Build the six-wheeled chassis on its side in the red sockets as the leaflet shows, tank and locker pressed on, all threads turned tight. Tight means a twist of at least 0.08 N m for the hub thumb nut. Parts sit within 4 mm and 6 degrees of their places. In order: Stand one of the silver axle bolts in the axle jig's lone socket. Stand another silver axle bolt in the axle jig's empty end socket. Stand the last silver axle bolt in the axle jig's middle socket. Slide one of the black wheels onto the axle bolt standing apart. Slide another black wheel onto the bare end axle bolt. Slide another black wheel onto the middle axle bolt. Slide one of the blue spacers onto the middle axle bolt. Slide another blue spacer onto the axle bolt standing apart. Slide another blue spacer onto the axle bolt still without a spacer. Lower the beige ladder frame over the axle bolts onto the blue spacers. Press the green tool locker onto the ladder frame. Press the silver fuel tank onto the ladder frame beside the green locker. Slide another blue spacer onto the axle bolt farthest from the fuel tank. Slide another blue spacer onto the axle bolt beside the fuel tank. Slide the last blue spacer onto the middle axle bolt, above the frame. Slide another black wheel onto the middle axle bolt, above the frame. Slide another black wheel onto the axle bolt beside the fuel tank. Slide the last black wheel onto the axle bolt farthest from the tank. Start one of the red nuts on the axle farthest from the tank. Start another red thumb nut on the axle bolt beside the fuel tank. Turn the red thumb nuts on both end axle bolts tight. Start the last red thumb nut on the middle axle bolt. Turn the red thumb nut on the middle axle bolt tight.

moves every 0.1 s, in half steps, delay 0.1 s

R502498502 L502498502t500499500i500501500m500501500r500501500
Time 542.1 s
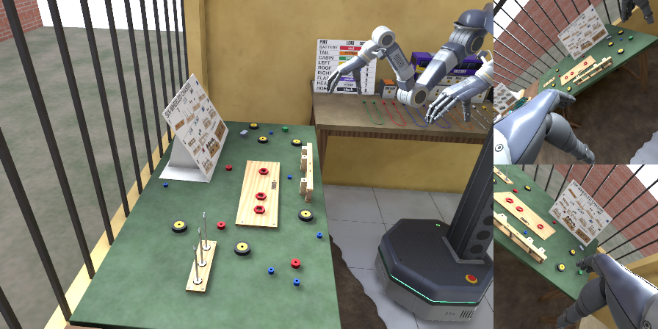C532 R602628592500600500400500502096t515488623i521606624m504606625r487607622l472604602e677635604 L659615503500600500600500497096t515512623i521394624m504394625r487393622l472396602e714620457

L508508503500508500500t500491501i500509501m500509500r500509500l500507504
L518522502500522500500t500488501i500513501m500512500r500512500l500509505e548524507
L526538501500538500500t500485501i500514501m500512500r500512500l501509504e585532511
L534548500500550502500t500487500i500512500m500512500r500512500l501510504e592548528
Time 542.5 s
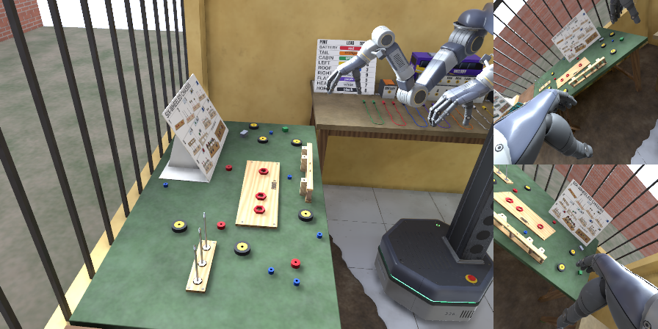C532 R602628592500600500400500502096t515488623i521606624m504606625r487607622l472604602e677635604 L661618503501600500599499486082t515502624i521406625m504404625r488403622l472403606e719622458

L532544499500546502500t500488500i500511500m500512500r500512500l500508502e573546534
L522532500500532500500t500487500i500511500m500512500r500512500l500513501e552522521
L512518501500518500500t500488500i500512500m500512500r500512500l500512500e531506509
L506506503t500490500i500512500m500512500r500512500l500512500e512502503
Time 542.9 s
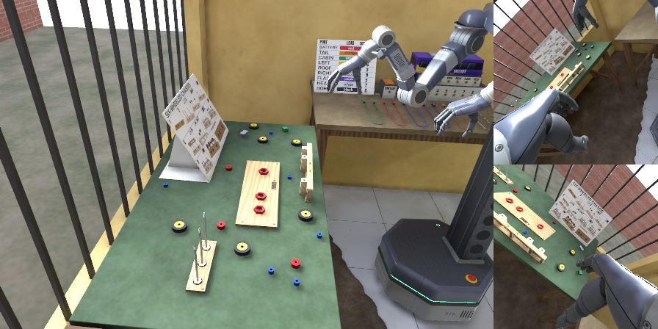C532 R602628592500600500400500502096t515488623i521606624m504606625r487607622l472604602e677635604 L667627502500600500590500457051t515486625i521421626m504419625r488419622l473418609e736630464

L502500502500502500500t500491500i500512500m500512500r500512500l500512500e502500500
Lt500491500i500506500m500505500r500505500l500505500
Lt500497500i500504500m500505500r500505500l500505500
Lt500497500m500503500r500503500
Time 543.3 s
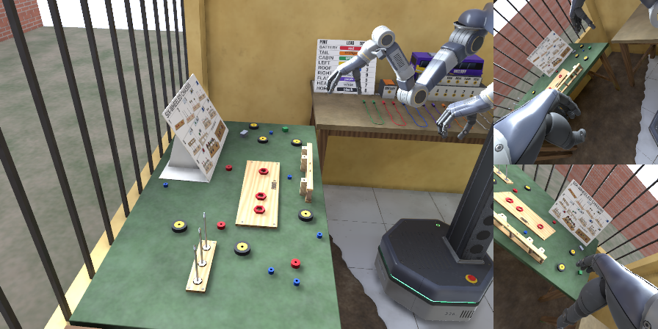C532 R602628592500600500400500502096t515488623i521606624m504606625r487607622l472604602e677635604 L667628502500600500589500455027t515474625i521433626m504431625r488431622l472429609e738630464

L504496502t500496499i500504499m500503499
R502488502e500490500 L504486502t500499500i500501500m500501500e498488498
R504470502e500472500 L502472502t500499500i500499500e498472500
R504456502e498458500 L502458502e498458498
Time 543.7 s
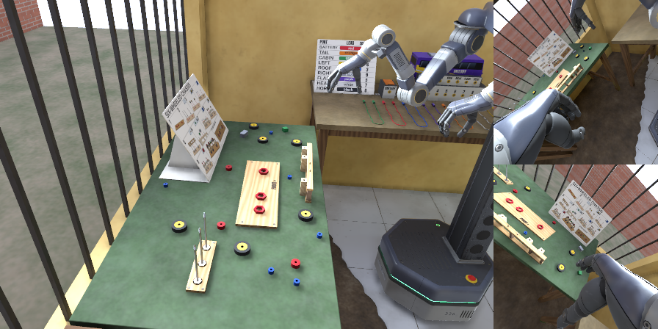C532 R602626592500600500400500502096t515488623i521606624m504606625r487607622l472604602e676634604 L667626502500600500590500455022t515472624i521436625m504434625r488434622l472432609e738629464

R504450502e496454500 L502448502i500499500e495450493
R502450502e496454500 L502448502e495450493
R502454502e498456500 L502454502e498454498
R502458502e500458500 L502458502e500460500
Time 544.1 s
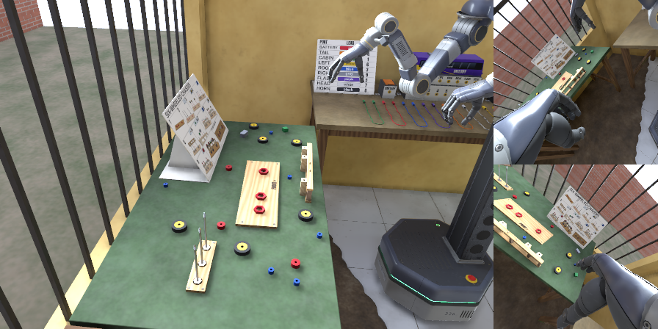C532 R602615592500600500400500502096t515488623i521606624m504606625r487607622l472604602e676624604 L667615502500600500590500456023t515472624i521434626m504434625r488434622l472432609e737619463

R502460502e500460500 L504460502e500462502
R502468502e504466500 L504468502e503470508
R502482502e506478501 L502482502e505484511
Le502496504
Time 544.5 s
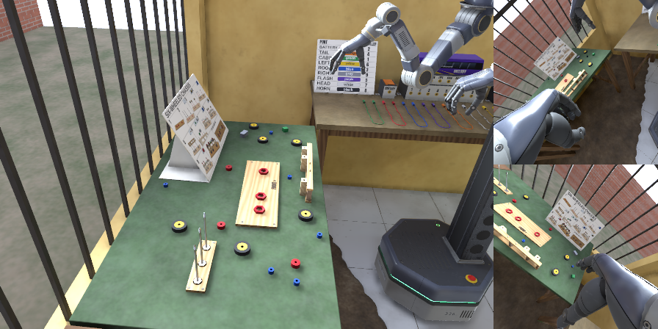C532 R602607592500600500400500502096t515488623i521606624m504606625r487607622l472604602e676615604 L667607502500600500590500455023t515472624i521434626m504434625r488434622l472432609e737610463

hold
hold
hold
R504498502 L504498502
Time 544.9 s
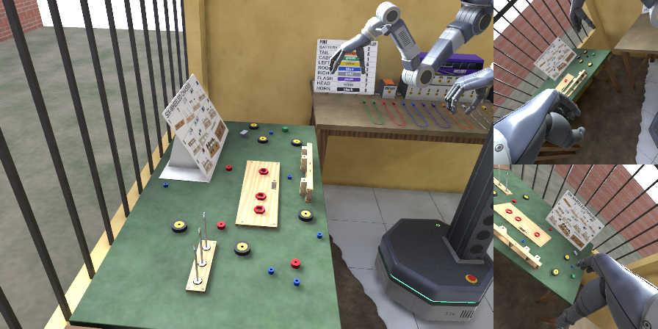C532 R602607592500600500400500502096t515488623i521606624m504606625r487607622l472604602e677614604 L667607502500600500590500455023t515472624i521434626m504434625r488434622l472432609e738610464

B502502500
B507505499
B513510499
B519515498
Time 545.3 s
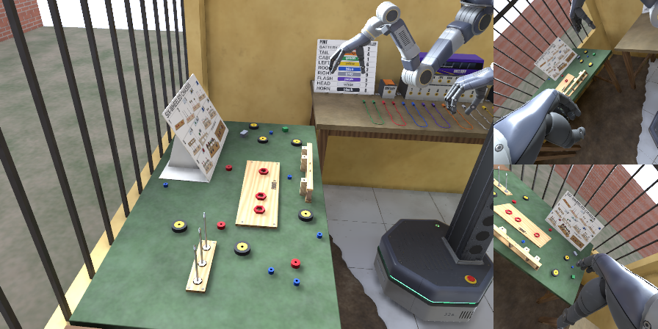C532 R601607591500600500400500503096t515488623i521606624m504606625r487607622l472604602e675614603 L666607501500600500589500455023t515472624i521434626m504434625r488434622l472432609e736610463

B524520497
B530524497
B535528497
B539531496
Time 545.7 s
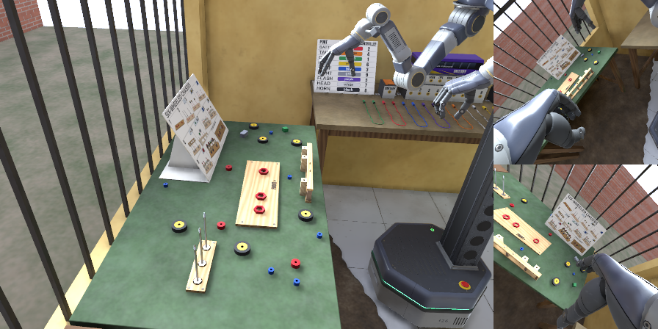C532 R588607583500600500400500503096t515488623i521606624m504606625r487607622l472604602e665614595 L652607493500600500589500455023t515472624i521434626m504434625r488434622l472432609e724610455

B543534495
B547537495
B550540495
B552541495
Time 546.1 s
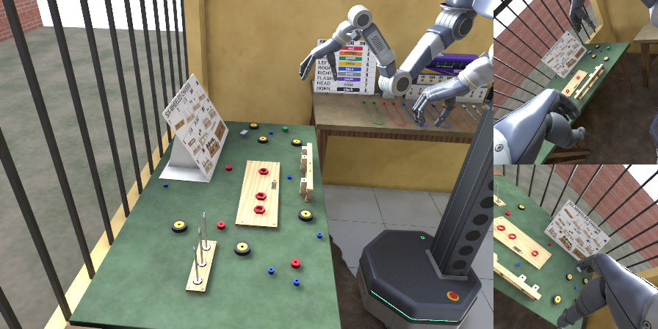C532 R568607570500600500400500505096t515488623i521606624m504606625r487607622l472604602e646614582 L631607479500600500588500453023t515472624i521434626m504434625r488434622l472432609e703610441

B553542494
B554543494
B554543494
B553543495
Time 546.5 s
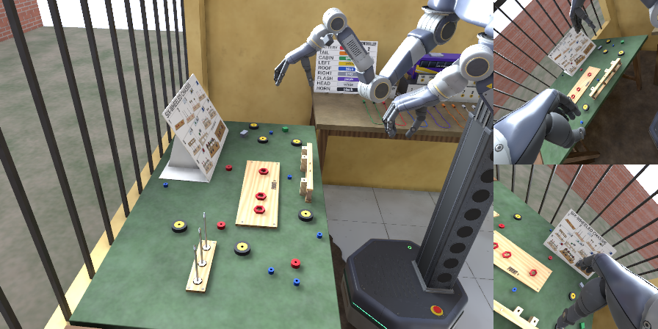C532 R543607554500600500400500507096t515488623i521606624m504606625r487607622l472604602e621614565 L604607462500600500588500452023t515472624i521434626m504434625r488434622l472432609e677610423

B552542495
B551540495
B548538495
B544536495
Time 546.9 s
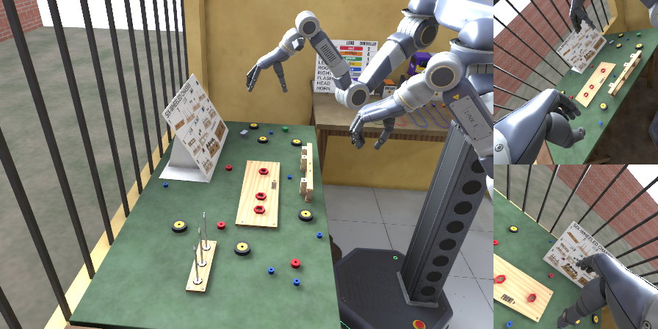C532 R519607540500600500400500508096t515488623i521606624m504606625r487607622l472604602e597614549 L578607447500600500587500450023t515472624i521434626m504434625r488434622l472432609e650610406

B541533495
B537529496
B532525497
B527521497
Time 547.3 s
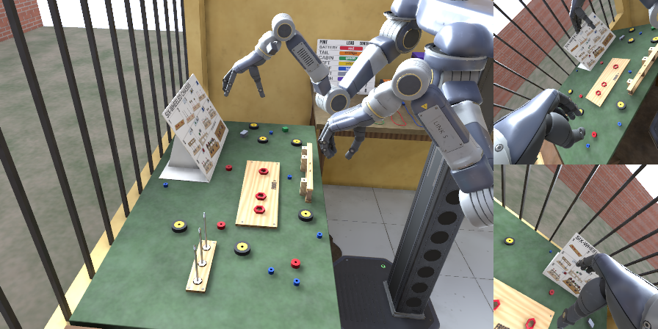C532 R500607529500600500400500510096t515488623i521606624m504606625r487607622l472604602e578614537 L559607435500600500586500449023t515472624i521434626m504434625r488434622l472432609e629610393

B521517498
B515513499
B510508499
hold
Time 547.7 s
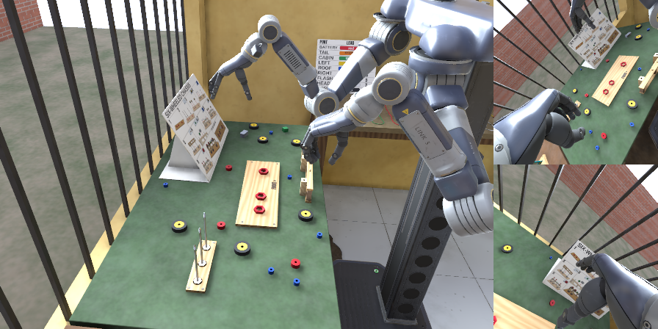C532 R491607524500600500401500510096t515488623i521606624m504606625r487607622l472604602e567614531 L549607430500600500586500449023t515472624i521434626m504434625r488434622l472432609e617610386

hold
hold
hold
hold
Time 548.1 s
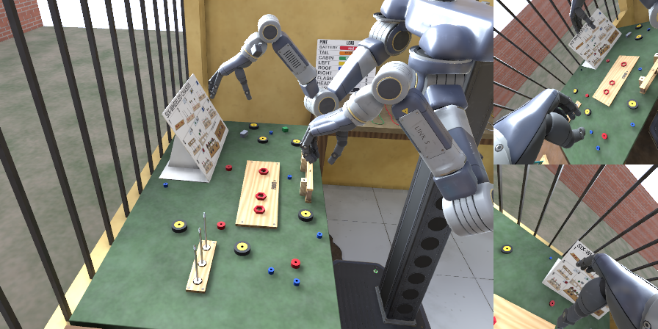C532 R491607524500600500401500510096t515488623i521606624m504606625r487607622l472604602e566614530 L549607430500600500586500449023t515472624i521434626m504434625r488434622l472432609e616610386

hold
hold
hold
hold
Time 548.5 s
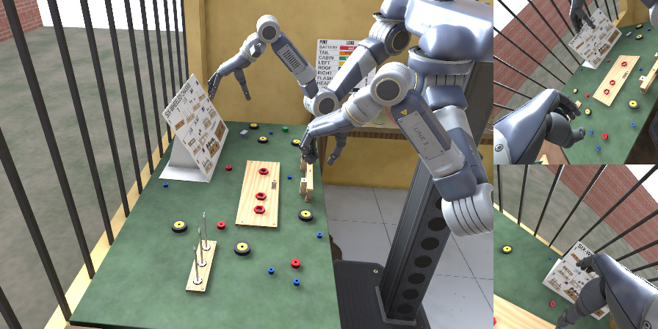C532 R491607524500600500401500510096t515488623i521606624m504606625r487607622l472604602e566614530 L548607429500600500586500449023t515472624i521434626m504434625r488434622l472432609e616610386

hold
R502498504
R499498510500498500500
R496496516500496500500e492500519
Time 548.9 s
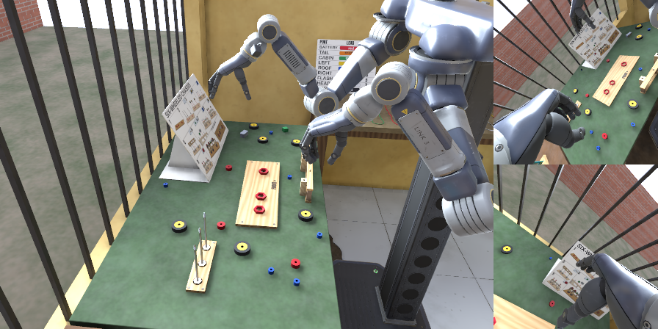C532 R491607524500600500401500510096t515488623i521606624m504606625r487607622l472604602e566614530 L549607430500600500586500449023t515472624i521434626m504434625r488434622l472432609e616610386

R496496522502494502500e491500529
R495494530502492502500e491500531
R497494534502492502500e490500537
R496494538502490500500e489500545
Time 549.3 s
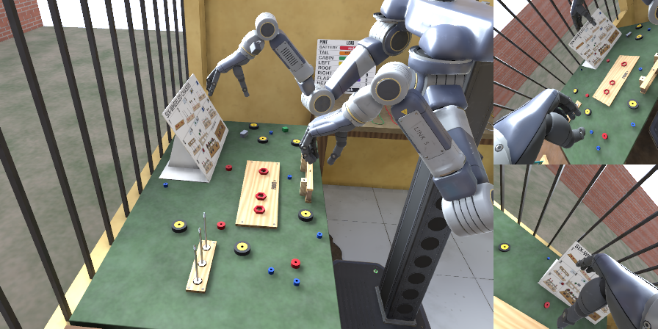C532 R489606530499600502400499505096t515488623i521606624m504606625r487607622l472604602e565614536 L549607430500600500586500449023t515472624i521434626m504434625r488434622l472432609e616610386

R495496544502488500500e491498551
R497498550502486500500e492498557
R502500555504486500500e495500564
R506502561504484498500e499500568
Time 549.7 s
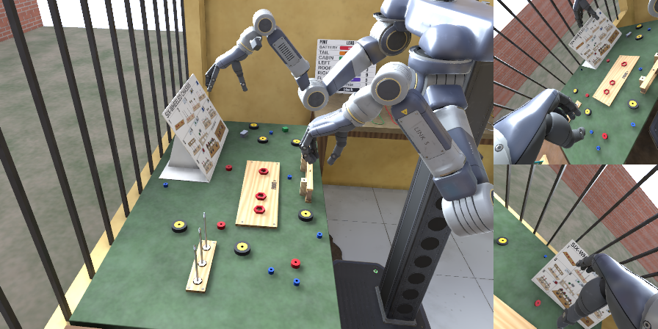C532 R488606539499600504400499495096t515488623i521606624m504606625r487607622l472604602e562614547 L549607430500600500586500449023t515472624i521434626m504434625r488434622l472432609e616610386

R510506563504484496500e505498573
R513508566504484496500e510498577
R521512571505482494500e518498580
R527516571503480494500e524498583
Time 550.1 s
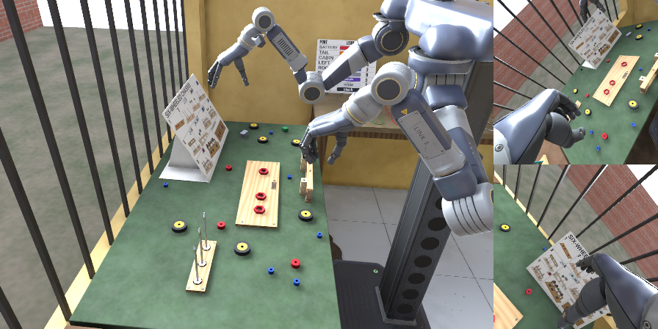C532 R490608554501600508402502482096t515488623i521606624m504606625r487607622l472604602e563614563 L549607430500600500586500449023t515472624i521434626m504434625r488434622l472432609e616610386

R533520572501480492500e532498582
R541524573501482490500e538496580
R547528571499482490500e546496579
R555530568497482488500e553496574
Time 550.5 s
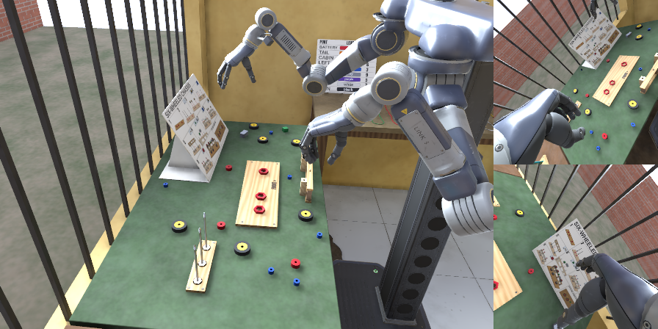C532 R498613570506599510406509468096t515488623i521606624m504606625r487607622l472604602e571613581 L549607430500600500586500449023t515472624i521434626m504434625r488434622l472432609e616610386

R562530565493482487500e559494568
R566530561491482487500e564494563
R571532556489484487500e568496557
R573532550487486489500e571496552
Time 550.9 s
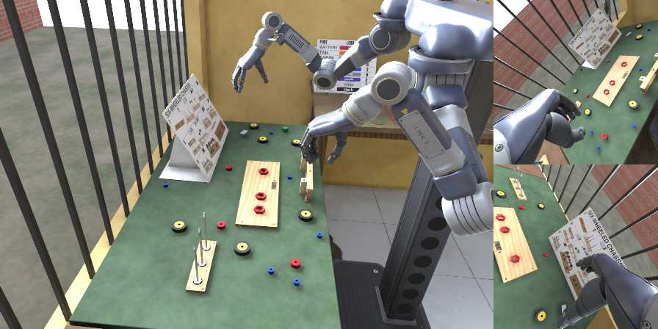C532 R512620584514599507412516454096t515488623i521606624m504606625r487607622l472604602e584613597 L549607430500600500586500449023t515472624i521434626m504434625r488434622l472432609e616610386

R576528544485488490500e574496544
R577524538483488490500e573494536
R577522530481490490500e572494527
R574520524481492492500e572494521
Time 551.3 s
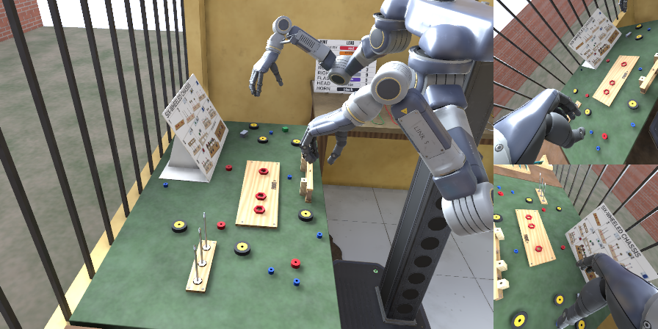C532 R529627592522598496419516444096t515488623i521606624m504606625r487607622l472604602e601612607 L549607430500600500586500449023t515472624i521434626m504434625r488434622l472432609e616610386

R570518519480492496500e569494517
R567514515478494496500e563496511
R561510510480496496500e558496506
R554508506482498498500e554496504
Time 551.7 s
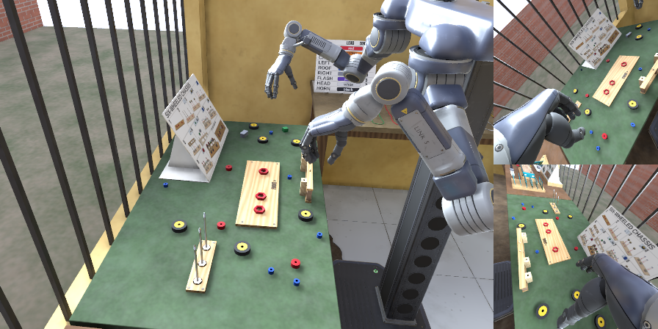C532 R545630596525595482422509438096t515488623i521606624m504606625r487607622l472604602e617611610 L549607430500600500586500449023t515472624i521434626m504434625r488434622l472432609e616610386

R548506503482498500500e548496501
R542502502484500500500e540496498
R536502502488500501500e534498498
R528502499490500501500e526498497
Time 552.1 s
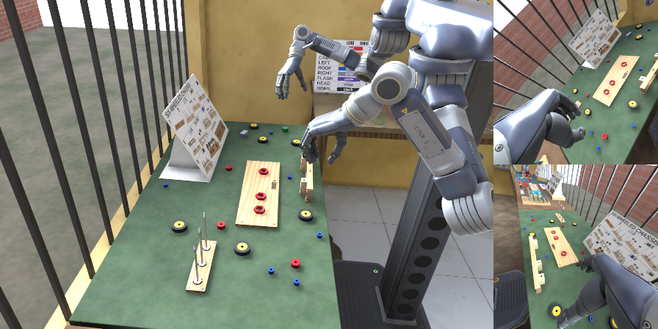C532 R554631596525592471423501437096t515488623i521606624m504606625r487607622l472604602e628611610 L549607430500600500586500449023t515472624i521434626m504434625r488434622l472432609e616610386

R520500500492500501500e518498498
R514500499494500499500e510498499
hold
hold
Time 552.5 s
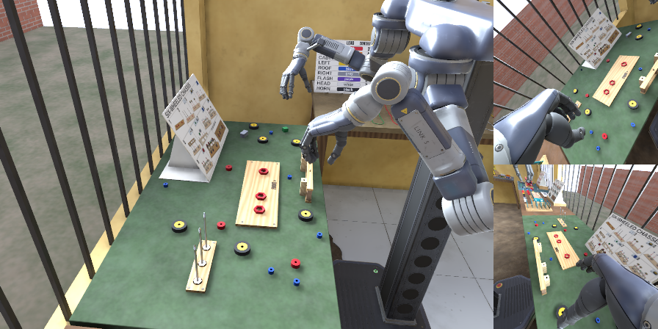C532 R558632596525590466423497437096t515488623i521606624m504606625r487607622l472604602e633610610 L549607430500600500586500449023t515472624i521434626m504434625r488434622l472432609e616610386

hold
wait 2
R504498498
hold
R504498498
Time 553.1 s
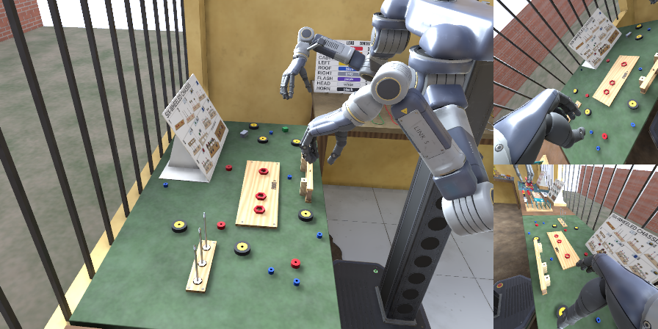C532 R558632596525590466423498437096t515488623i521606624m504606625r487607622l472604602e633610610 L549607430500600500586500449023t515472624i521434626m504434625r488434622l472432609e616610386

hold
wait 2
Lt500504501i500495501m500503498r500501500
Lt499515502i498483502m500515487r500509495l501504499
Lt500529501i496470501m501523468r502525476l505519490
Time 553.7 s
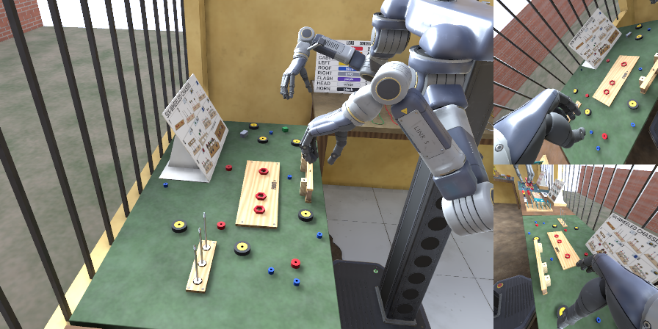C532 R559632596525590466423498437096t515488623i521606624m504606625r487607622l472604602e633610610 L549607430500600500586500449026t515474625i521431626m504436624r488434621l472432609e616610386

Lt500533498i495468497m502518457r502524459l507529471
Lt501525497i496479496m501504468r502513454l505522460
Lt500514497i498491497m501500485l501509466
Lm500500495r500500491l500501483
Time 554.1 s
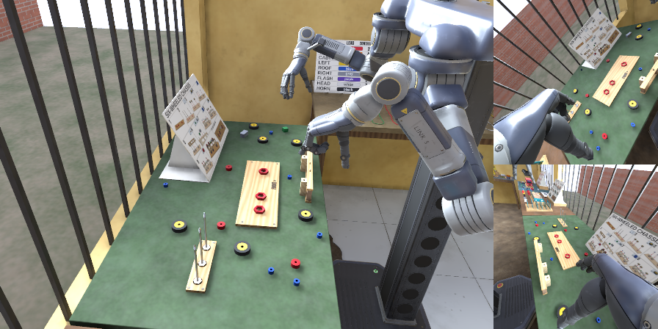C532 R559632596525590466423498437096t515488623i521606624m504606625r487607622l472604602e633610610 L549607430500600500586500449068t515510624i516397625m506456579r490461573l479462573e616610386

Lm500501496r500500498
Lm500500497r500500498l501500498
Ri499500500m500495500r500499500 Lr500500498l501500498
Ri497500500m500471496r500482501l500495503 Lr500500498
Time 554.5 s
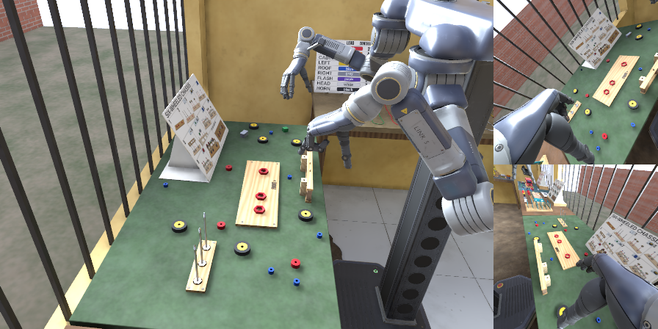C532 R559632596525590466423498437096t515488623i521606624m504606625r487607622l472604602e633610610 L549607430500600500586500449071t515513623i515396624m506457574r490460567l479462562e616610386

Ri495500500m501447477r501452490l503467506 Ll500500499
Rm502448460r502438461l507440489
Ri497500500m502470456r502458450l507444460 Ll500499499
Rr501484463l502472455
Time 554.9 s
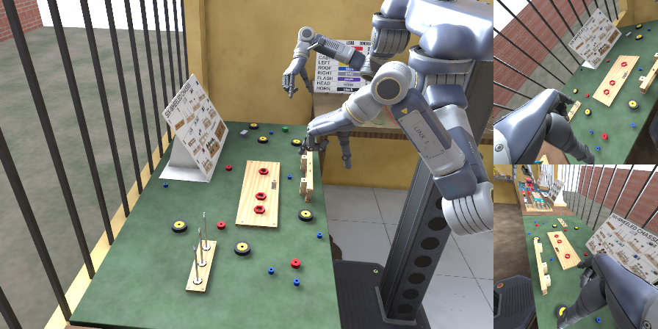C532 R559632596525590466423498437073t515488623i516604624m505548594r489546596l477553601e633610610 L549607430500600500586500449071t515513623i515396624m506457574r490460566l479462561e616610386

Rm500499489r501498482l501495473 Ll500499499
Rm500500497
Rr500500495l501500498
Rr500500498l501500498 L502500498
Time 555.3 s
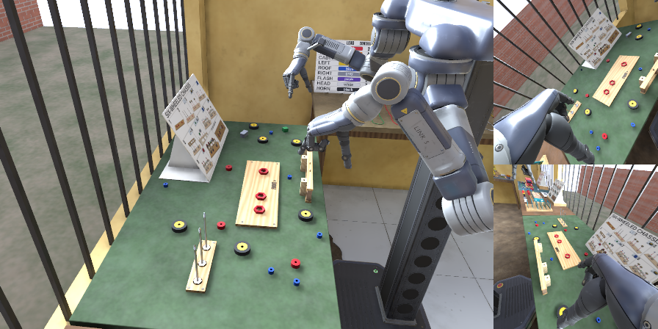C532 R559632596525590466423498437072t515488623i515605624m506544575r490540568l479538563e633610610 L549607430500600500586500449071t515513623i515396624m506457574r490460566l479461560e616610386

L502504498502498498500
Rl500500498 L504510496502498496500
Rr500501499 L508514497503496494500
L510518497505496494500e519506508
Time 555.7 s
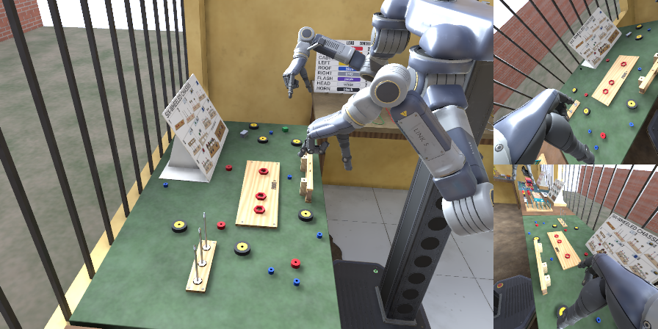C532 R559632596525590466423498437072t515488623i515605624m506544574r490540567l479538561e633610610 L549609430502600501586499450071t515513623i515396624m506457574r490460566l479461560e617611387

Rl500501499 L512522497507494493500e527508511
L515526495509492491500e527512515
L515532495509492489500e528514517
L516536500511492489500e532516521
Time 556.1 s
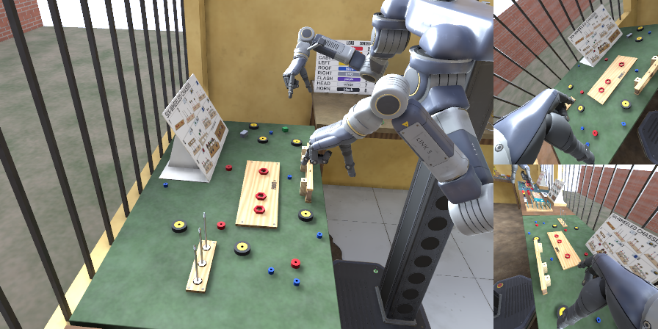C532 R559632596525590466423498437072t515488623i515605624m506544574r490541566l479539560e633610610 L552614429509599507589496454071t515513623i515396624m506457574r490460566l479461560e622613389

L520538502513490487500e535518528
L522540504513490487500e535520532
L521542508515490488500e537520536
L521544514517488488500e536520540
